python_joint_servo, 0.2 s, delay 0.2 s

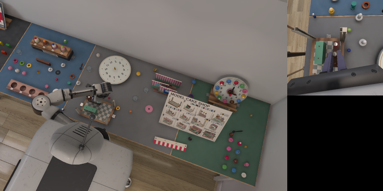R joints -83 102 100 136 -80 -100 22, 531 196 99, -11 45 -89, 97 26 1, 13. Torso joints 644. Base. Camera 101 -257 1643, 34 9 -94, 34 -94 3
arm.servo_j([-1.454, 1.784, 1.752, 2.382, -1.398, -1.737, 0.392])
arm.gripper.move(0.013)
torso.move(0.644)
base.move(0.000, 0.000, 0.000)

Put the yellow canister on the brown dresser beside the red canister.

arm.servo_j([-1.448, 1.771, 1.777, 2.379, -1.374, -1.730, 0.385])
arm.gripper.move(0.009)
